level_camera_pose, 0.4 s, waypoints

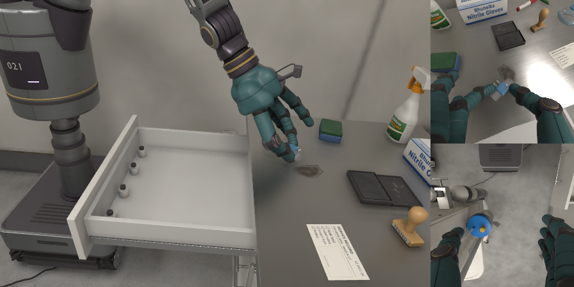R -681 233 462, 0 100 0, 100 0 -5, 202, tips 0 -119 232, 37 116 235, 0 116 235, -37 116 235. L 222 420 650, 58 79 -20, -36 4 -93, 34, tips 0 33 232, 37 -124 232, 0 -30 235, -37 -124 232. Camera 614, 3 55 84, 100 -6 0
R330558366500600500600500495202t500500500i500500500m500500500r500500500 L555605412558579480464504407034t500500500i500500500m500500500r500500500

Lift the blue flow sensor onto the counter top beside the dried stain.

R330558365500600500600500494202 L555607412558579480463503407020t500493498m500511497
